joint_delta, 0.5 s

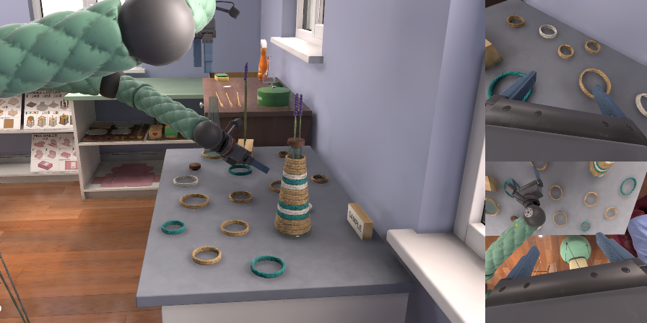R joints 104 28 -85 100 -76 99 -107, 740 -2 413, 0 0 -100, 0 -100 0, 110. L joints 75 37 -94 97 19 -68 -92, 948 145 65, 81 12 -58, 14 -99 0, 109. Torso joints 628. Base. Camera 462 -1205 574, 29 90 -33, 95 -31 0

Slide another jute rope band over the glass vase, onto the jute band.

R501500500501500500501500 L513420495398520555468500 B500500500
